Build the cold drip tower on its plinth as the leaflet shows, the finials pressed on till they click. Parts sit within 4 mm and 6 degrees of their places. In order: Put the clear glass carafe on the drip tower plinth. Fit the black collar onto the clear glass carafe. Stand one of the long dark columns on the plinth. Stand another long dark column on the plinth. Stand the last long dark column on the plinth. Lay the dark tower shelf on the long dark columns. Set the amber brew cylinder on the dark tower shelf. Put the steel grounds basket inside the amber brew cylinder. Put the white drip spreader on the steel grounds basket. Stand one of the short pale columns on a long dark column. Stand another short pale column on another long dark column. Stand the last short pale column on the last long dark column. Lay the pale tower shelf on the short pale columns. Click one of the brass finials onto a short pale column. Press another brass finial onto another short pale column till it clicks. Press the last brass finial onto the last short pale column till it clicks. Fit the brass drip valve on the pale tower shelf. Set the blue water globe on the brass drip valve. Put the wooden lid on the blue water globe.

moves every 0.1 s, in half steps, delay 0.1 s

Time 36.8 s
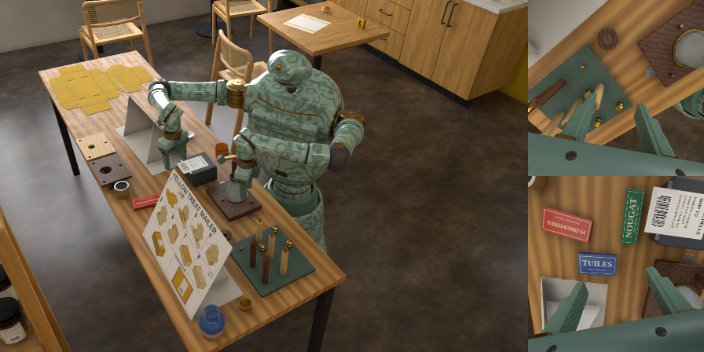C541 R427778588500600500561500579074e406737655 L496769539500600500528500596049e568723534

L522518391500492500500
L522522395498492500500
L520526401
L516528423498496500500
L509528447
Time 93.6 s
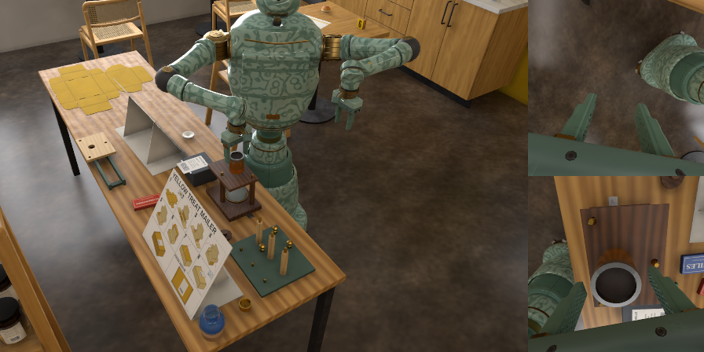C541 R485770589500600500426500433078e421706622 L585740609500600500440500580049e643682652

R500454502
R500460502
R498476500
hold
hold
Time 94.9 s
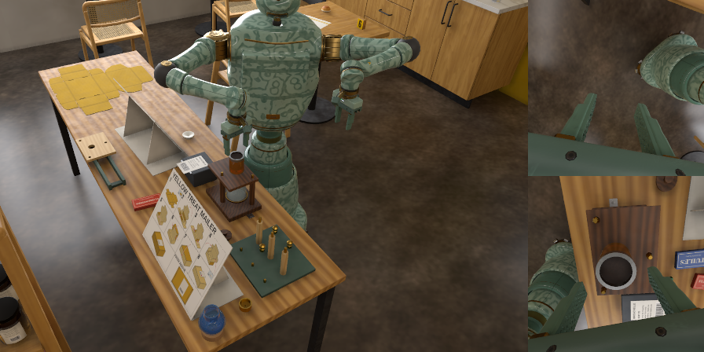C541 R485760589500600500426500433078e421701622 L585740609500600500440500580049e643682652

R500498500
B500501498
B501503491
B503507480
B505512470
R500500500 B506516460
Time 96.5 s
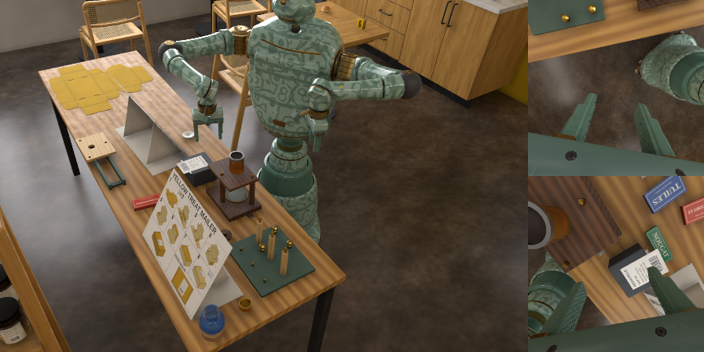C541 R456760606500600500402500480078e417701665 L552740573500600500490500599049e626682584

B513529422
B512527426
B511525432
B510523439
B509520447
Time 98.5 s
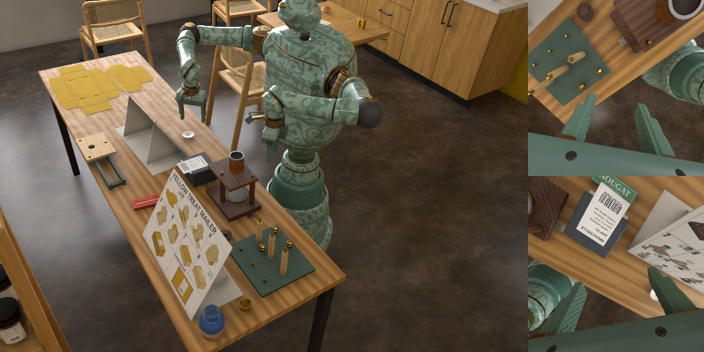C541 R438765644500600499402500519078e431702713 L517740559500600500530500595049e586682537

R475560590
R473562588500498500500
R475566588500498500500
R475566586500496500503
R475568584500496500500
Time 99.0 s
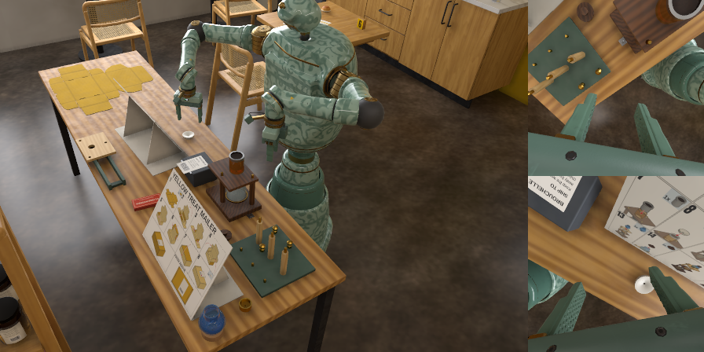C541 R431781667500600500401500517084e436708735 L517740559500600500530500595049e586682537

R477572581
R476574577500498500500
R478576575500496500500
R480580569
R481582559
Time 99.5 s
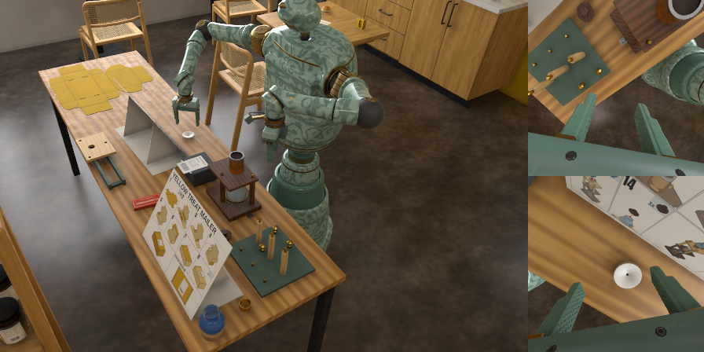C541 R425800688500600500401500513084e443712748 L517740559500600500530500595049e586682537

R486570543
R493554524
R498528508
R500510502
hold
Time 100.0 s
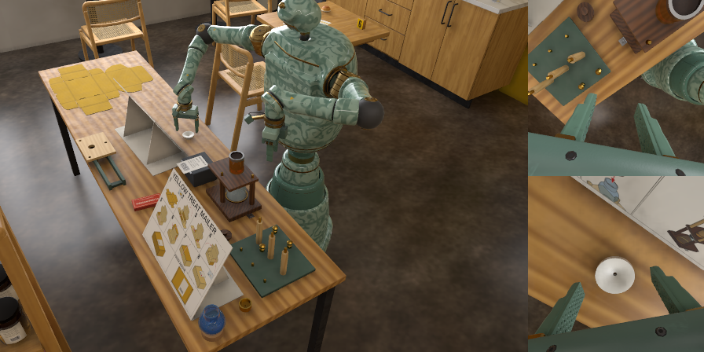C541 R422814695500600500401500513084e444717749 L517740559500600500530500595049e586682537

hold
R504514504
R506530506
R506536506
R502530504
R502518504
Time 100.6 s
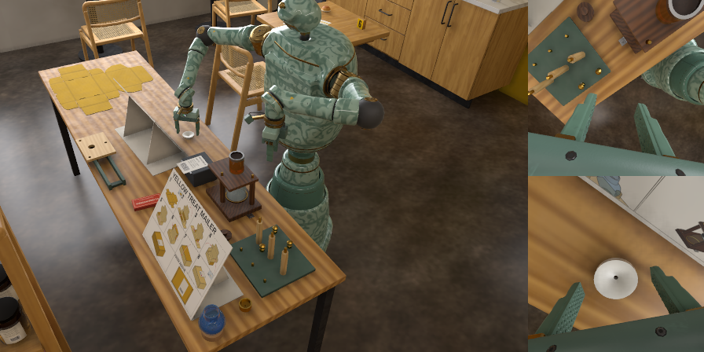C541 R423819696500600500401500513084e444719748 L517740559500600500530500595049e586682537

hold
hold
R500500500500498500466
hold
R500500500500500500500
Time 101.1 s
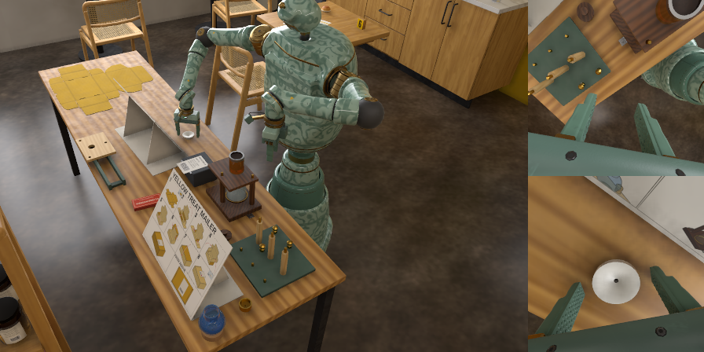C541 R423822697500600500401500513072e444720747 L517740559500600500530500595049e586682537

hold
hold
R500498500500500500494
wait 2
R506474494
R511446483e501474510
R524426461
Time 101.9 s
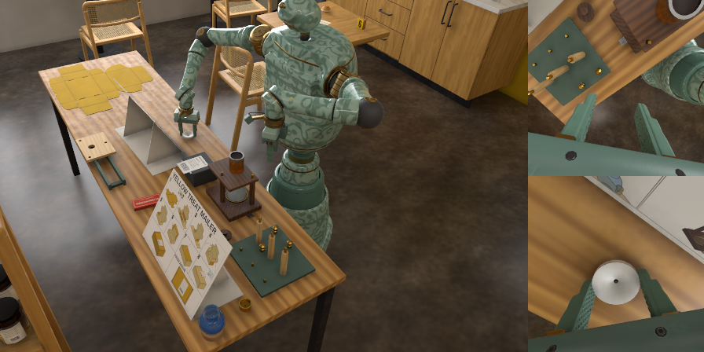C541 R424820696500600500401500513055e444719748 L517740559500600500530500595049e586682537

R537420442
R544422427
R546428421
R550434419
R551436417500500500500
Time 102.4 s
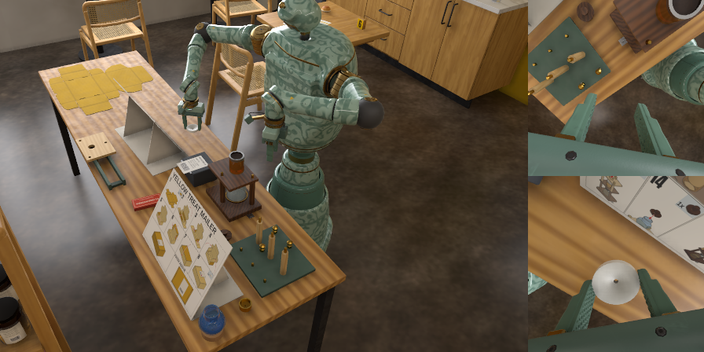C541 R432801681500600500401500513055e441714745 L517740559500600500530500595049e586682537

R551438415
R551440413e468486424
R551442413e471486413
R551444413
R553446413
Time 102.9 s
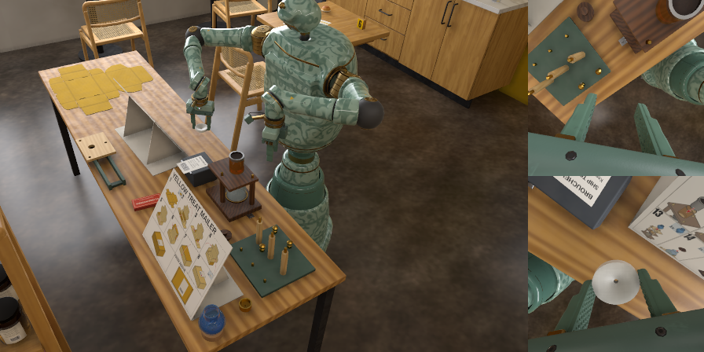C541 R445785658500600500401500513055e434712727 L517740559500600500530500595049e586682537

R553448411
R555448411
R553450411
R555452409500498500500
R555454409
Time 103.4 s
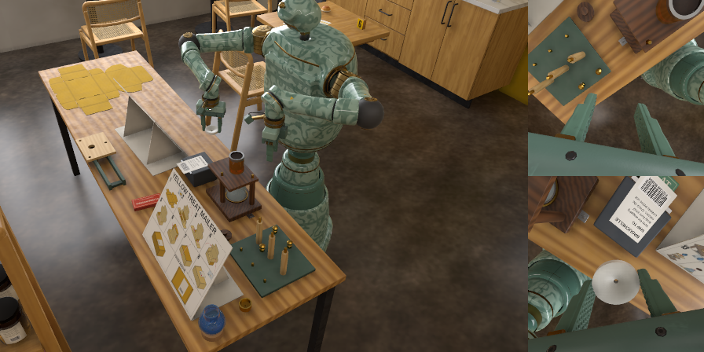C541 R459772635500600500401500513055e431709701 L517740559500600500530500595049e586682537

R555456409
R555458407
R557460405
R557464405
R557474405
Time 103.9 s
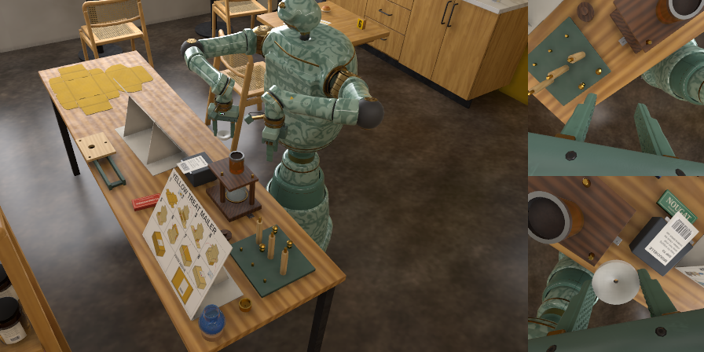C541 R473760611500600501401500512055e439703673 L517740559500600500530500595049e586682537

R553484409
R542502430
R528516454
R511516477
R502508494
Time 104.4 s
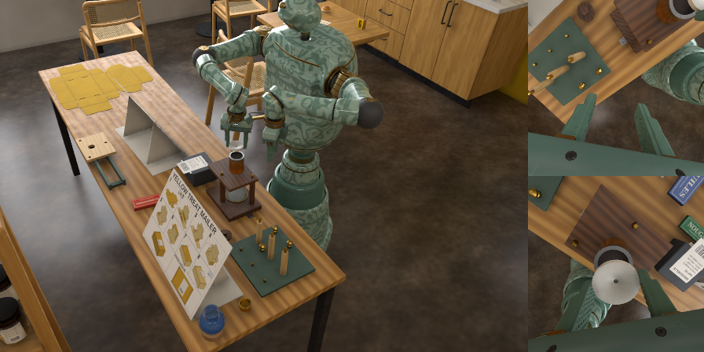C541 R486758590500600501401500512055e452701654 L517740559500600500530500595049e586682537

hold
hold
R498512500
R496528498
R496536498
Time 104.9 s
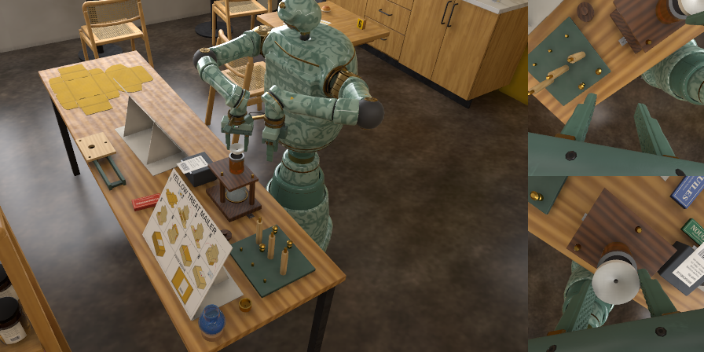C541 R486760589500600500401500512054e452702653 L517740559500600500530500595049e586682537

R500532500
R502518502
hold
hold
hold
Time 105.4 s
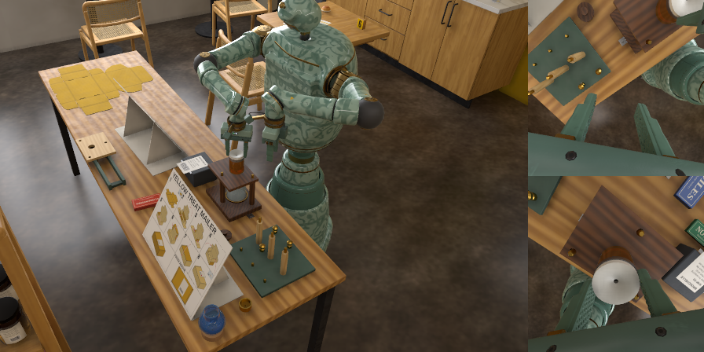C541 R485766589500600500401500512054e452706653 L517740559500600500530500595049e586682537

R500502500500500500522
hold
hold
hold
R500498502
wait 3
R500474502 L495504482
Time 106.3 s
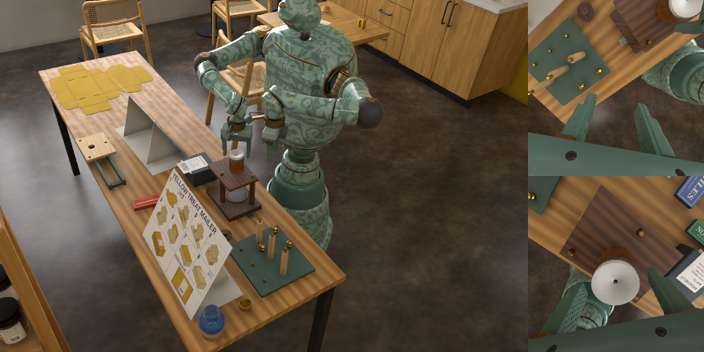C541 R485767589500600500401500512076e452706653 L517740559500600500530500595049e586682537

R494448506 L490514463
R477430523 L485538445
R458426542500502500500 L480562437
R441432559e453464563 L480578435
R432444568502502500500 L480584437
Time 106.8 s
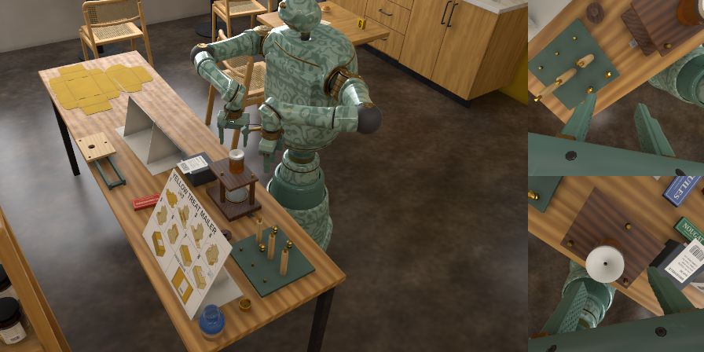C541 R481754594500600499401500513076e448698658 L514748549500600500530500595049e585687536

R426456572502504500500 L483588443
R424460572502504500503 L485590447498500500500
R422466576 L487592455
R422472576502502500500 L490590465
R422476578 L493576476
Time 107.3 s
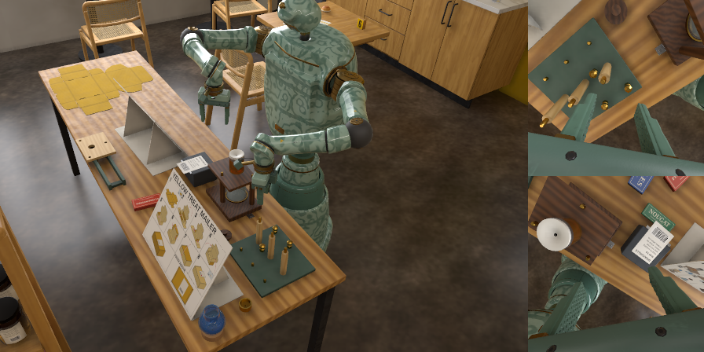C541 R462742611500600499401500515079e437691679 L509771534500600500530500595049e580699535

R420478579500504500500 L497556488
R420482579 L500530496
R422488578 L500510500
R422494576502502500500 L500500502500500500500
R426500572
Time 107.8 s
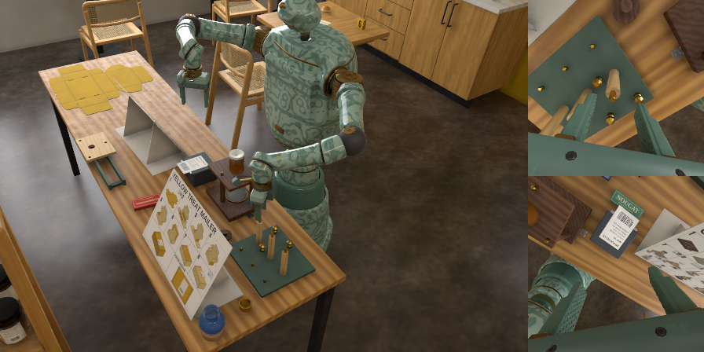C541 R441737631500600499401500517079e432688703 L508783531500600500530500596049e577706535

R443510555
R462516538500502502500
R481512519
hold
R500500500
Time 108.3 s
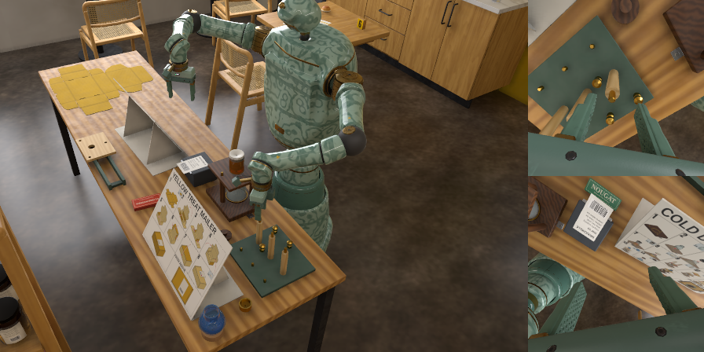C541 R428740644500600500402500518079e432690716 L508783531500600500530500595049e577706535

hold
L500502500
L498522496
L498546492
L500562492
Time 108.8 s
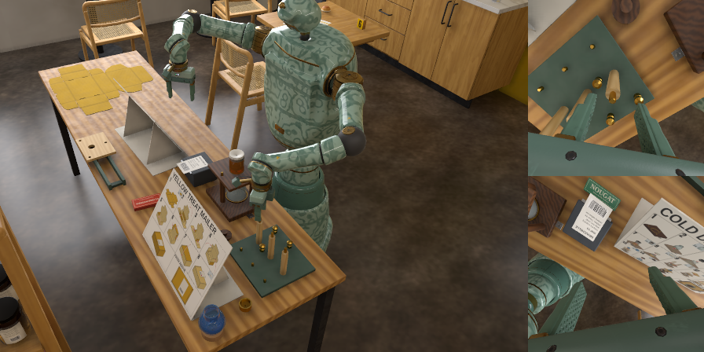C541 R428740644500600500402500519079e432690716 L508785531500600500530500596049e576707535

L500566498e484526505
L502560500
L500550502
L502532502
hold
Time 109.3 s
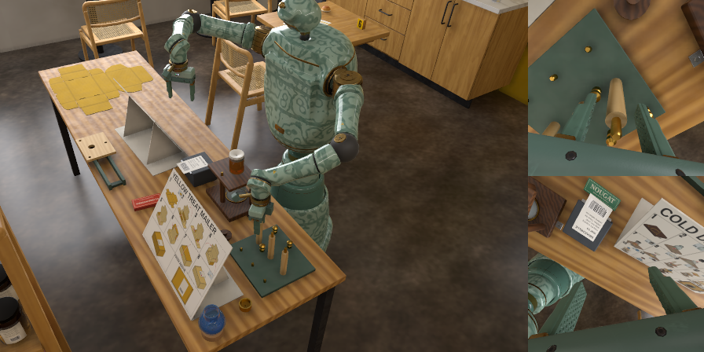C541 R428740644500600500402500518079e432689716 L508800530500600500530500596049e572714536

hold
L500498500500500500467
L500498500
hold
hold
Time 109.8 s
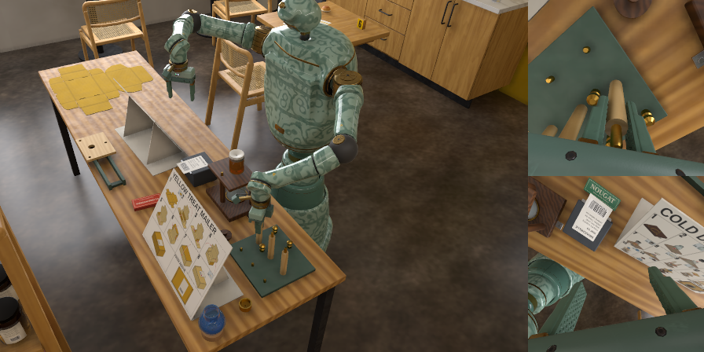C541 R428740644500600500402500519079e432689716 L508802530500600500529500596021e572715536

hold
L500498500500500500493
L500498500500500500504
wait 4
L500472502
L500442502
L498412506
L495396514
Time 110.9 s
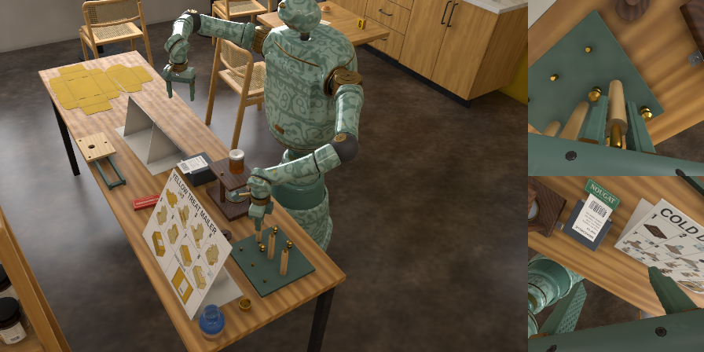C541 R428740644500600500402500519079e432690716 L507796530500600500530500596021e574712536

L491388525
L488390535
L485394547e494440502
L481400555
L478406565500500500500
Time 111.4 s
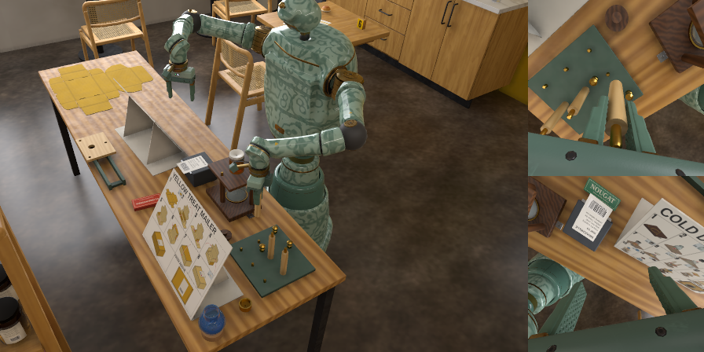C541 R428740644500600500402500519079e432690716 L505769537500600500530500595021e576699535

L474412574
L473420582
L471426588
L469436592
L469444596
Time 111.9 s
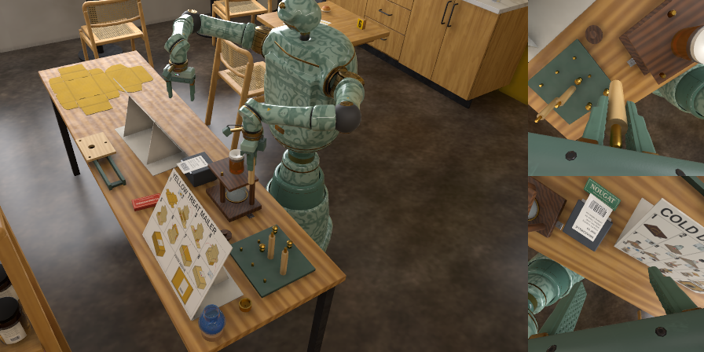C541 R428740644500600500402500519079e432690716 L499747556500600499530501595021e569685538

L468454602
L466464606
L464478608
L464492608
L466512606502500502500
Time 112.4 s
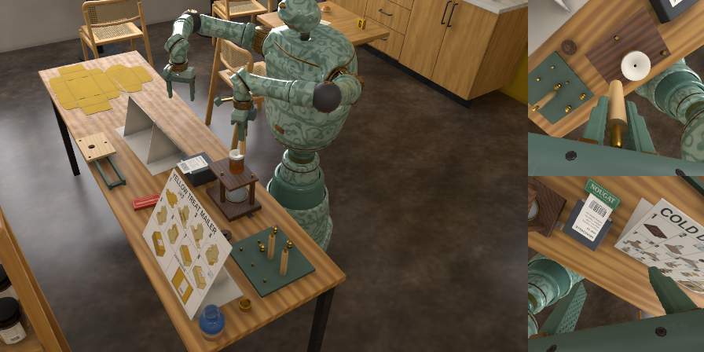C541 R428740644500600500402500519079e432690716 L490737583501600499530501595021e553674547

L470534600
L475560584
L479578563
L488576537
L497560516
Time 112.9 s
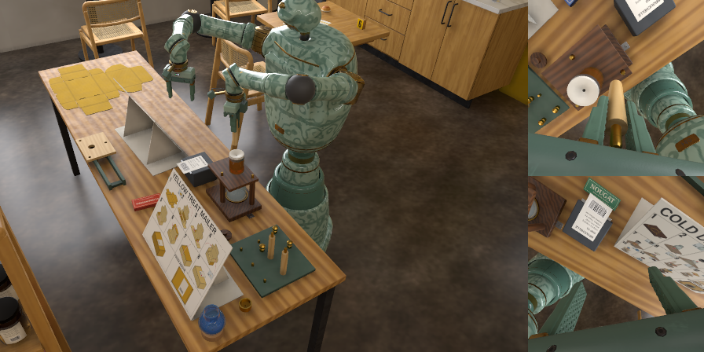C541 R428740644500600500402500519079e432690716 L483748606501600500530500595021e535676558

L500534504
hold
hold
hold
L502500500
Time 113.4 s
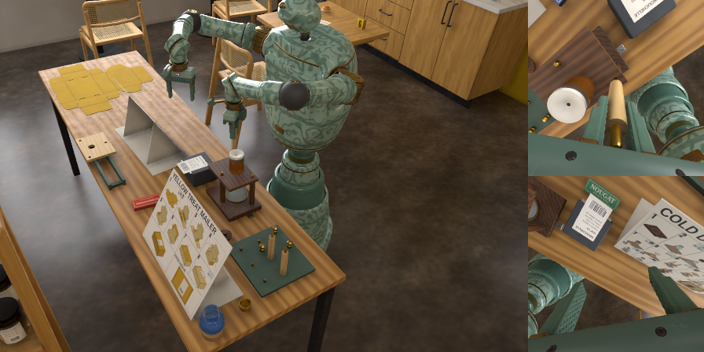C541 R428740644500600500402500519079e432690716 L482756608500600500530500596021e532681559

L502504500
L502520500
L502536502
L502536502
L500528502
L500522500
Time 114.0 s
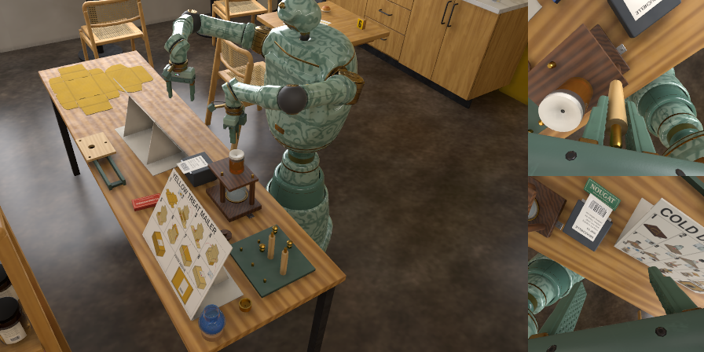C541 R428740644500600500402500519079e432690716 L482762608500600500530500596021e530685559

L502522500
hold
L502504500
hold
hold
L502504500500500500517
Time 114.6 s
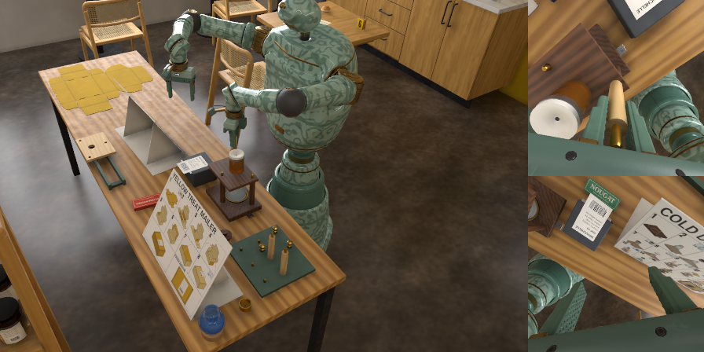C541 R428740644500600500402500519079e432690716 L482766608500600500530500595021e530688559

hold
L500504500
hold
hold
hold
L500476500
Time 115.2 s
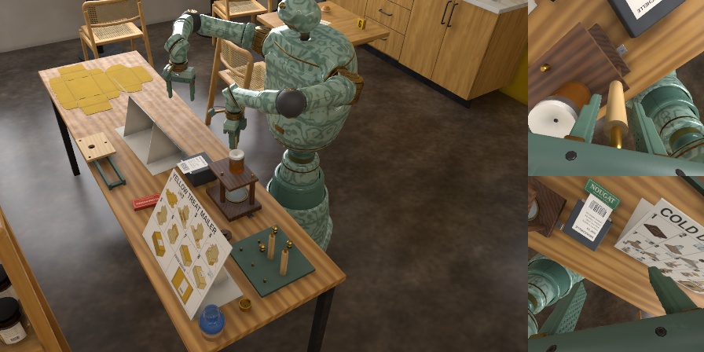C541 R428740644500600500402500519079e432690716 L482767608500600500530500595038e530688559

L500452500
L500438500
L502438500
L502436498
L505440488
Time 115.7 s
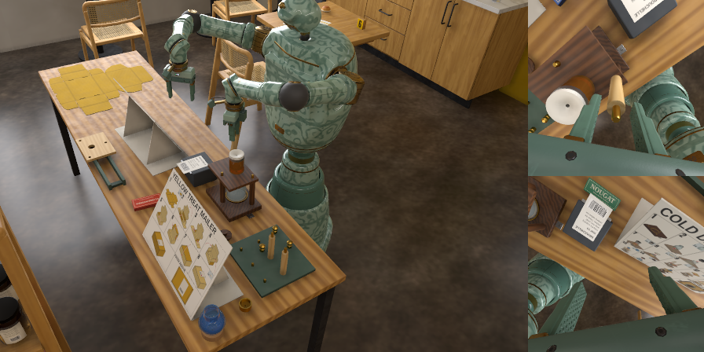C541 R428740644500600500402500519079e432690716 L482755608500600500530500595038e532681559

L518458455
L532480422
L541502402
L542512395500500498503
L540518398
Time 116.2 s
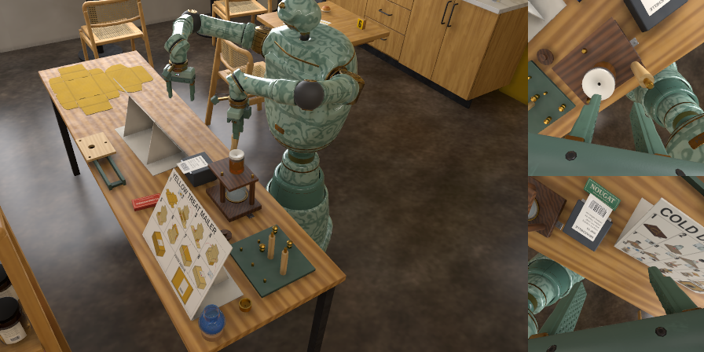C541 R428740644500600500402500519079e432690716 L488747594499600500530500595038e544677551

L540522398
L540526398
L542528397498500500505
L540532400
L541532402
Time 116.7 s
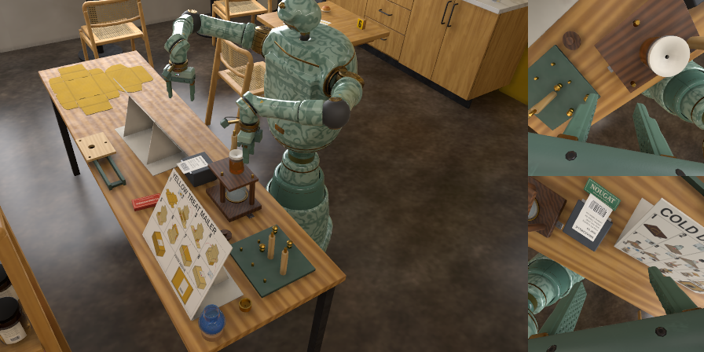C541 R428740644500600500402500519079e432690716 L498753567500600501530500595046e564685539

L541534402
L541536402498500498504
L539538402
L539542404
L539546406e534526496
